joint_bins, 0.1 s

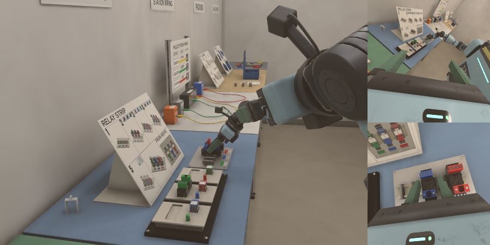R joints -3 64 10 85 -120 42 8, 439 -662 42, 64 -17 -75, -25 -97 0, 42. L joints 65 49 -19 110 -60 76 -11, 416 180 426, 9 -94 -34, -94 -19 29, 110. Torso joints 506. Base. Camera 565 683 542, -1 -96 -28, -100 2 -3

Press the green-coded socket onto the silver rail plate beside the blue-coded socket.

125 130 132 132 129 131 130 98 128 128 128 128 128 128 128 255 128 128 128 128
